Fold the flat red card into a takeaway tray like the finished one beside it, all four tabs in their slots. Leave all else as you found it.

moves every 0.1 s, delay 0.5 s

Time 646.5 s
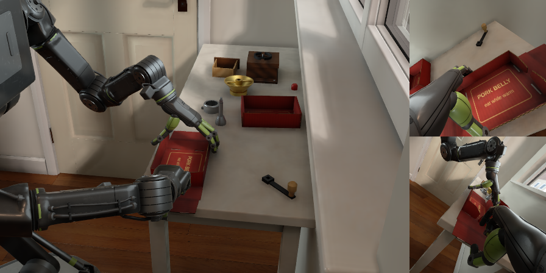C530 R480658454505593537511463592026t516518608i516575607m506544574r490540565l479539559e410610388 L488656506493598484401495512096t515533610i521374610m504373612r487375609l472382591e421643566

R501492520496500500500
R501484514491500501500
R501483510488500501500 Lt500497502i500501501
R500486512487500501500 Lt500496503i500502501m500501500
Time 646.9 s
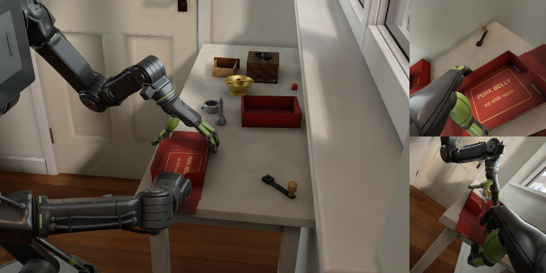C530 R480663454505589545510455589027t516518606i516576607m506544574r490540566l479539560e410615391 L488656506493598484401495512096t515533610i521374610m504373612r487375609l472382591e421643566

R501488516486500501500 Lt500495504
R501488518486500501500 L499502501
R501485519486500501500 Lt500497502
R501483520488500502500 Lt500499501i500499500
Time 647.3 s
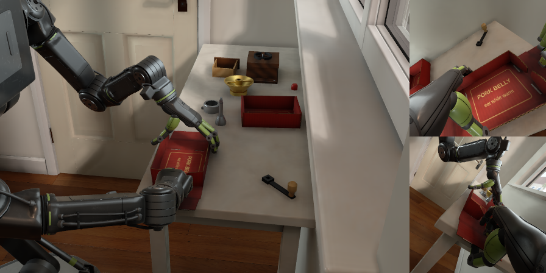C530 R481663461505591542511458590027t516517606i516576607m506544574r490540566l478539560e412613393 L488656506493598484401495512096t515534608i521374610m504373612r487375609l472382591e420643566

R502483525491500501500e520479515
R502485529494500501500 Lt500499500
R502488533497500500500 Lt500500499m500499500
R503490534
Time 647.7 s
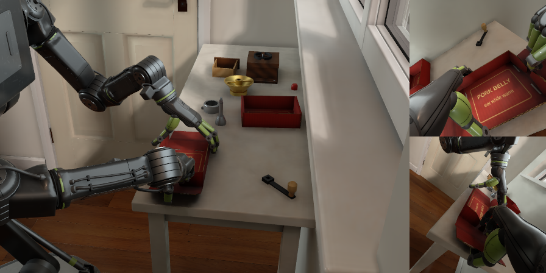C530 R482658466503597523511476597028t516517606i516576607m506544574r490540566l478539560e418605394 L488656506493598484401495512096t515532611i521376611m504374612r487375609l472382591e420643566

R501480516
R498468493500500500500 Li500499499
R496472471e491483478
R495486458t501501500e485490473
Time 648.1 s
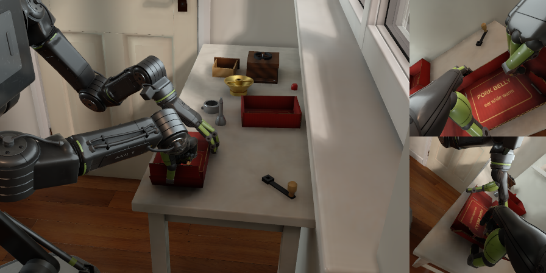C530 R483652476501600510512490599028t516517606i516576607m506544575r490540566l478539560e426597400 L488656506493598484401495512096t515532610i521375611m504374612r487375609l472382591e420643566

R496496468t500501500e488499482 Lt500497503i500501501m500501500
R498498488t500500501 Lt500496503
Rt500499500
hold
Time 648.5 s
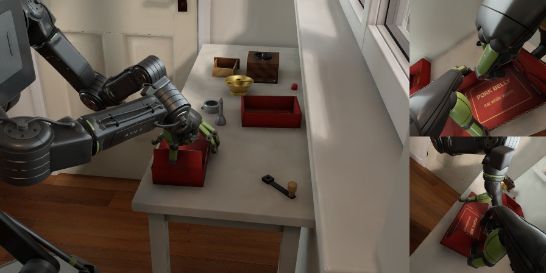C530 R484643482501600508511492599028t516517606i516576607m506544575r490540566l478539560e429593403 L488656506492598484401494512096t515534608i521375611m504373612r487375609l471381591e421643566

Lt500498501i500500499
Lt500499501
Rt500500501i500501502
Rt501497507i499506509 Li500499500
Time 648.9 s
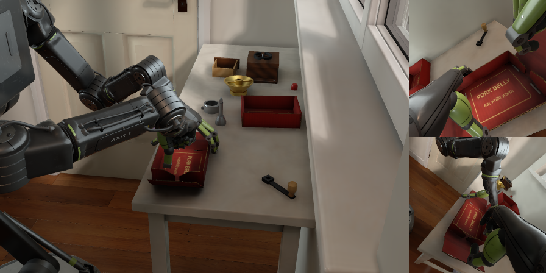C530 R482640470501600509511491599027t516518607i516576607m506544575r490540566l478539560e424591395 L488656506493598484401494512096t515533610i521375611m504374612r487375609l471382591e420643566

R499499500t502488515i498516516
Rt499478516i499521515
Rt496476509i500521506
Rt498482502i501511500
Rt499491499i501505499
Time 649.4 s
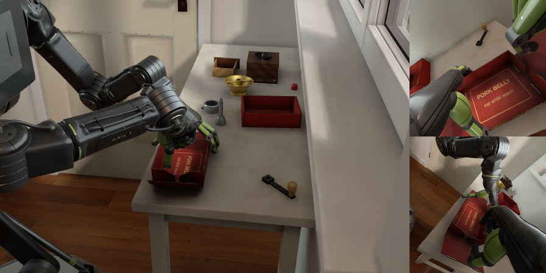C530 R482640471501600509511491599029t516517607i516577609m506544575r490540566l478539560e424591395 L488656506492598484401494512096t515533610i521375610m504374612r487375609l471382591e420643566

hold
Ri500501500
Lm500499500
R499499498t500503501i500497501 L499503500
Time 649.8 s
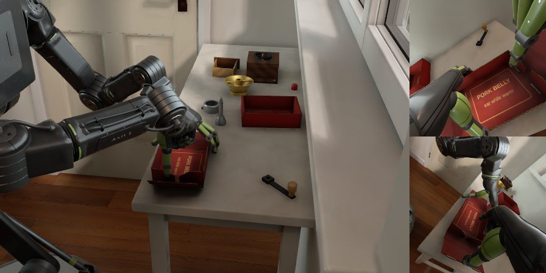C530 R482640471501600509511491599064t515494624i515602625m506544575r490540566l478539560e424591395 L488656506493598484401495512096t515533610i521374611m504374612r487375609l471382591e420643566

R499500495502500500500t500511503i500489503m500500498r500500498l500500499 L499509500
R499500492503500500500t500504501i500496501m500500499r499500500l501500500 L498512500t500499500
R499500489503500499500t500506501i500495501r500501500
R499500487503500499500t500511502i500490502m500500498r500501498l500500498 L498511500
R499501485503500500500t500501500i500497500m500500501r500500501l500500501
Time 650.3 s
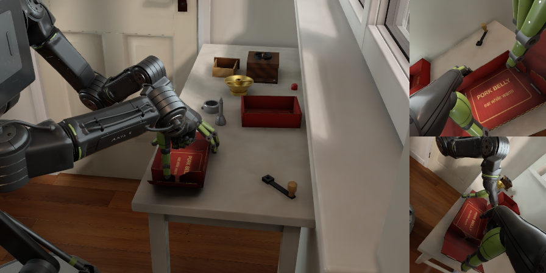C530 R482640471501600509511491599072t515488623i515606624m506544575r490540566l478539560e424591395 L488656506493598484401495512096t515533610i521374611m504374612r487375609l471382591e420643566

R499501484503500500500t500508501i500491501m500500499r500500499l500500499
R499500484503500500500t500497498i500503498m500500502r500500502l500500501
R498501483503500500500t500499499i500500499
R498501484503500500500t500498499r500500501
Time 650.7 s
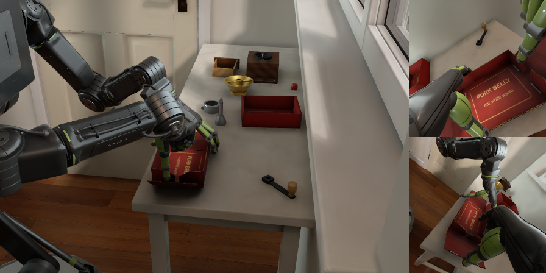C530 R482640468501599512511488599062t515495625i515599626m506544573r490540566l479539559e422592393 L488657506492598484401494512096t516535608i521374611m504373612r487375609l471381590e420643566

R499502484503500500500t500502499i500497499
R499502485503499500500i500497500
R499502484503499500500t500503500i500495500
R499503484503500500500t500505500e492501493
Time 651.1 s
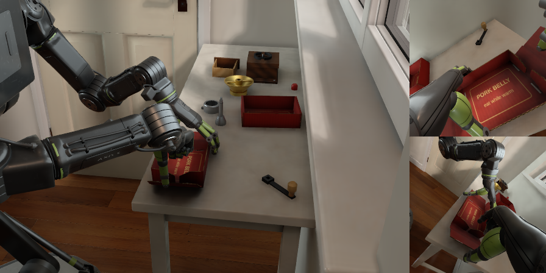C530 R481641461502599516511484598050t515502626i515590627m506544573r490540565l479539559e418594389 L488657506492598484401494512096t516535608i521374611m504373612r487375609l471381590e421643565

R498505485503500500500t500508500i500492500m500500499r500500499
R499507487503500499500t500503500i500497500m500499500r500499500
R499510490503500499500t500504500i500495500m500499500
R499512494503500500500t500504500m500500501
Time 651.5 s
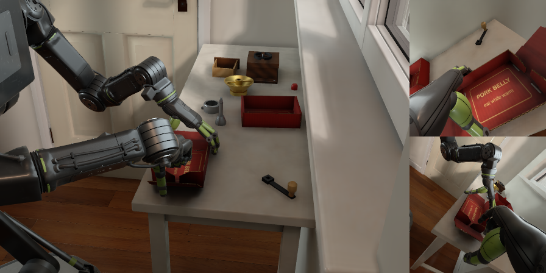C530 R481641454502598521511479597050t515502624i515590625m506544574r490541566l478539559e415596386 L488657506492598484401494512096t516535608i521374611m504373612r487375609l471381590e421643565

R500514498503500500500i500495500
R501515503503500500500t500504500m500501500r500501500
R501515505503500500500t500504500i500495500
R500513505503500500500t500504500
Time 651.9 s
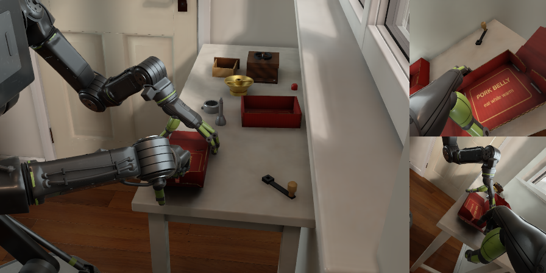C530 R480644448503597526510474596041t515508624i515583626m506544574r490540566l478539559e411598384 L488657506492598484401494512096t516535608i521374611m504373612r487375609l471381590e421643565

R500511505503500499500t500504500i500495500
R500510504503500499500t500504500
R501503508503500500500t500504500
R502491515504500500500t500504500
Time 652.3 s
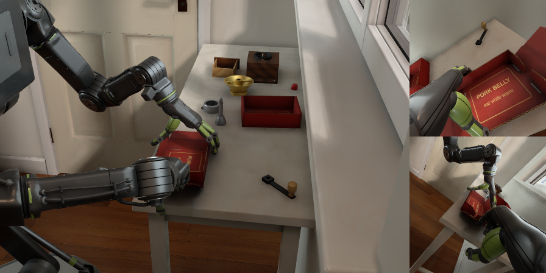C530 R480650446503595530510470595035t515512624i515579626m506544575r490540566l478539559e410602385 L488657506492598484401494512096t516535608i521374611m504373612r487375609l471381590e421643565

R502484520504500499500t500505499i500493499m500500499r500500499e506497503
R502484521503500499500t501512498i501487497m500500497r500500497l501500498e506495503
R502488520503500500500t500502500i500498500m500499500r500499500l501500500
R502491520503500500500t499498501i499506501m500500501r500500501
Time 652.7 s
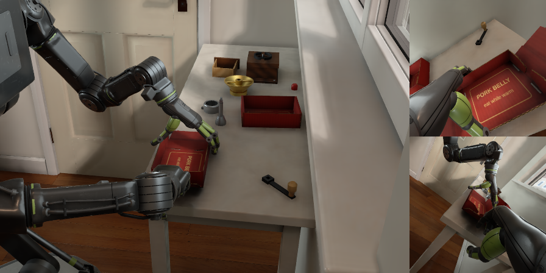C530 R480655448504594535510465593028t515516624i516574626m506544574r490540566l478539559e410606386 L488657506492598484401494512096t516535608i521374611m504373612r487375609l471381590e421643565

R501494521502500500500t499495501
R501496521502500500500
R502499520503500500500
R502501520503500500500
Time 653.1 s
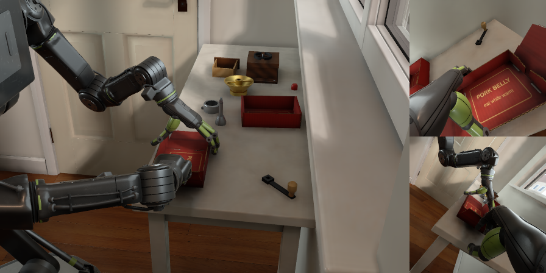C530 R481650456504592540510460591018t516523624i516567625m506544573r490540565l478539559e412606388 L488657506492598484401494512096t516535608i521374611m504373612r487375609l471381590e421643565

R502504519503500499500
R502505516503500499500
R501506514502500500500e504504507
R501505514501500500500e504502506
